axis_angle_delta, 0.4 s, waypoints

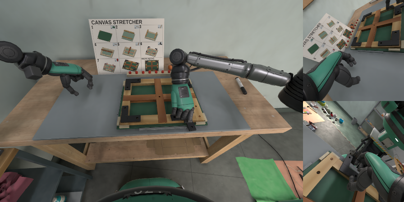R 369 -145 63, -1 0 -100, -99 -11 1, 24, tips 16 20 106, 16 74 108, 6 43 74, -10 41 66, -22 39 60. L 475 262 125, -1 -1 -100, -70 71 0, 41, tips 15 -18 124, 24 -74 125, 6 -75 126, -10 -40 66, -21 -39 59. Base. Head -3 46. Camera 113 -5 462, 64 -4 -77, -5 -100 0

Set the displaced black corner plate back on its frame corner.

right position: 0.1 0.0 -2.5; rotation: -0.61 -0.51 0.61 0.9; gripper: 2.4; thumb: 0.0 0.0 0.0; index: 0.0 0.0 0.0; middle: 0.0 0.0 0.0; little: 0.0 0.0 0.0
left position: 0.0 0.0 0.0; gripper: 4.2; thumb: 0.0 0.0 0.0; index: 0.0 0.0 0.0; ring: 0.0 0.0 0.0; little: 0.0 0.0 0.0
base: 0.0 0.0 0.0
head: 0.1 -0.1
